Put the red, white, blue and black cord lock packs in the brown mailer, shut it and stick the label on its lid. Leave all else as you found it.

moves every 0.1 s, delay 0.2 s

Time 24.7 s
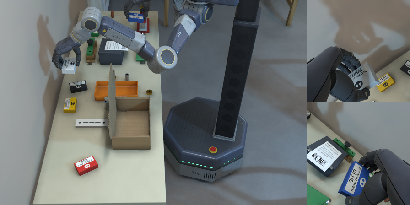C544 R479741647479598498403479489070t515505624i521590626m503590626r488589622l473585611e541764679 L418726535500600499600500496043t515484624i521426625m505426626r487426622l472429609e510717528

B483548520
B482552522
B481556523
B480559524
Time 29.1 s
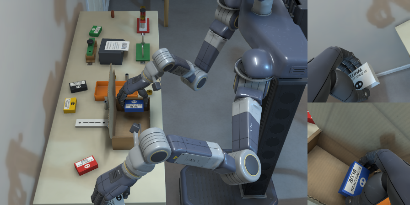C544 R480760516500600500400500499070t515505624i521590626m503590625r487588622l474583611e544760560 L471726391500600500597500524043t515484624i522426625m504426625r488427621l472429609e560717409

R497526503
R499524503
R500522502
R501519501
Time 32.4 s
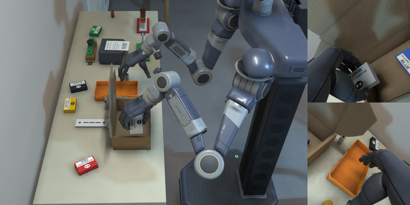C544 R478762564500600499401500486096t515488623i521606624m504606625r487607622l472604602e552769579 L483755491500600500600500503043t515484625i521426625m504426625r487427622l472429609e541740430

R450504503501497501500
R450503502500497501500 Lt499488498i500507499m501502500r501503499
R450503502500497501500
R450503502500497501500
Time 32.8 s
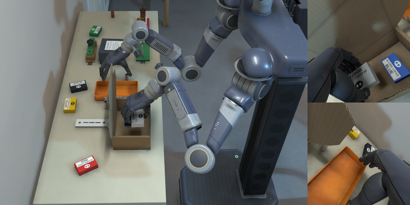C544 R454764567501600500402501479096t515488623i521606624m504606625r487607622l472604602e536760579 L483757500500600500600500501043t515484625i521426625m504426625r487427622l472429609e537741435

R450503502500496501500
R450503502500496501500
R451503501500497501500
R459502501500498501500
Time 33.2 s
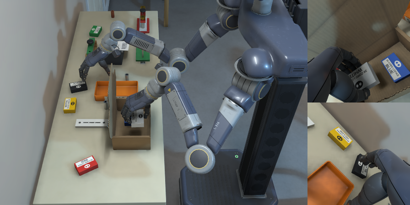C544 R434766569501600500403501474096t515488623i521606624m504606625r487607622l472604602e526751580 L483757499500600500600500501043t515484625i521426625m504426626r488427621l472429609e537741435

R469501501500498502500
R484500500
R496499499
hold
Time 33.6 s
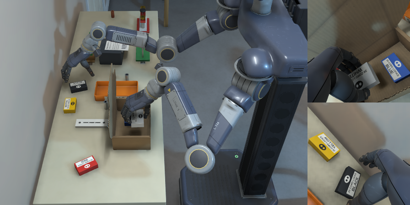C544 R416767570501600500405501470096t515488623i521606624m504606625r487607622l472604602e514737581 L483757499500600500600500501043t515484625i521426625m504426626r488427621l472429609e537741435

hold
hold
hold
hold
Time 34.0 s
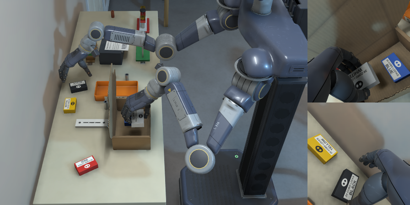C544 R414767569500600500405500470096t515488623i521606624m504606625r487607622l472604602e514736581 L483757499500600500600500501043t515484625i521426625m504426626r488427621l472429609e537741435

L501500500
hold
hold
L501499500
hold
Lr500502500
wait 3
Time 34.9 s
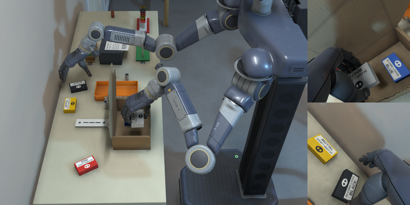C544 R414767569500600500405500470096t515488623i521606624m504606625r487607622l472604602e514736581 L483757499500600500600500501043t515484625i521426625m504426626r487426622l472429609e537741434

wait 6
R501502501t500503501i500498501m500499500r500499500l500499500 L500500500
R500512501t500509501i500491501m500495500r500495500l500497502 L498506500
R500523502500499500500t500506501i500492501 L496514499
R501526502t500506500i500494500m500495500r500496500 L494521499
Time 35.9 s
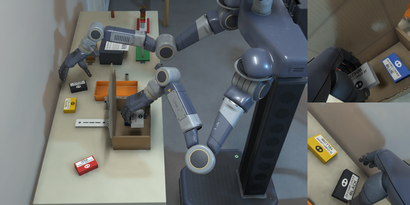C544 R414770570500600500405500470096t515491624i521603625m504605625r487605622l472603603e514736581 L483758499500600500600500501043t515484625i521426625m504426626r487426622l472429609e538741434

R501522501t500505500i500496500m500495500r500496500l500498501 L492525499500501500500
R501515500t500506500i500495500m500495500r500496500l500497502 L493526499
R502509500t500506500i500495500m500495500r500496500 L495524499e509507499
Rt500506500i500495500m500495500r500496500l500498501 L498522500
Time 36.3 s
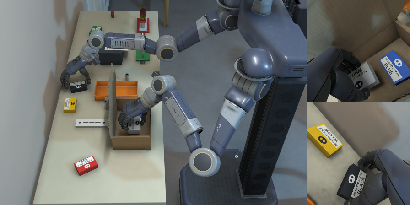C544 R414779570500600500405500469084t515498624i521595625m504599625r487600622l472601604e515738582 L480768499500600500600500500043t515484625i521426625m504426626r487426622l472429609e541745435

Rt500506500i500495500m500495500r500496500l500495502 L500519500
Rt500506500i500495500m500495500r500496500l500495502 L501516500
R501499501t500501500i500499500m500495500r500495500l500495502 L501512500
Rm500495500r500495500l500494501 L501506500
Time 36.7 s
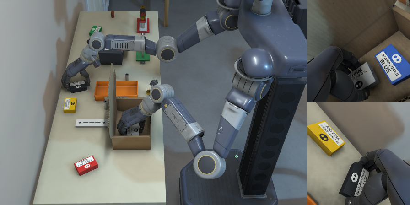C544 R414781570500600500405500469072t515504624i521590625m504592625r487594622l473592608e515739582 L479778499500600500600500500043t515484625i521426625m504426626r487426622l472429609e547749435

Rt500503500i500498500m499500500r500493500
Rt500509500i500496500r500494500l500498500
Rt500514500i500494500m500499500r500499500l499502499
Rt500515500i500493500m500497500
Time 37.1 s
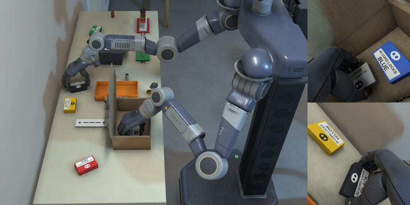C544 R414781570500600500405500469072t515503624i521590625m504591625r487589622l474583611e515739582 L479780498500600500600500500043t515484625i521426625m504426626r487426622l472429609e548750435

Rt500515500i500492500m500496500r501499500l499503498
Rl499503498
Rl499503498
Rr500498500l499503498
hold
hold
R502498500
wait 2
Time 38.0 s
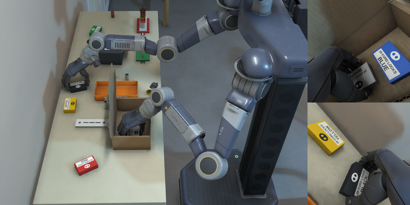C544 R414780570500600500405500469070t515505624i521590625m504590625r487590622l473582611e515739582 L479780498500600500600500500043t515484625i521426625m504426626r487426622l472429609e547750435

hold
R501492500 Lt500494499i500504499m500502499r500501500
R502483500 L501498500t500499500i500501500m500501500r500501500
R502474500 Lt500501500i500498500m500498500r500498500l500498500
R506470500 L501497501t500502500i500497500m500497500r500497500l500497500
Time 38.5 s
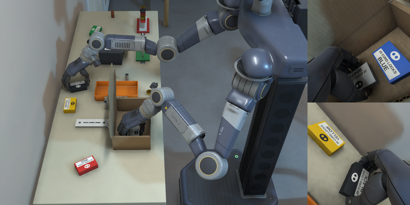C544 R414778570500600500405500469070t515505624i521590625m504590625r487590622l473582611e515738581 L479780498500600500600500500044t515485624i521426625m504426626r487426622l472429609e547750435

R519470500499501502500 L501491501t500503500i500496500m500495500r500495500l500495500
R534475499499502504500 L501483500t500507500i500492500m500491500r500491500l500488500
R545481498498503505500 L501473500t500514500i500485500m500484500r500484500l500480498e486488497
R550484497498503505500 L503466500t500511500i500486500r500486500l500482498e482484497
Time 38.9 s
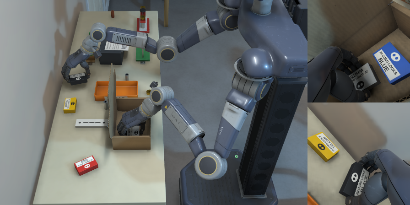C544 R419766570497600499405497470070t515505624i521590625m504590625r487590622l473583611e519744581 L479777499500600500600500500051t515488625i522422625m504422626r487422622l472425609e546749435

R552486497498504505500 L508465501e483485499
R552486498498504505500 L514466500e488488498
R552487498498504505500 L518471488500503500500
R552487497498504505500 L519478474500507500500
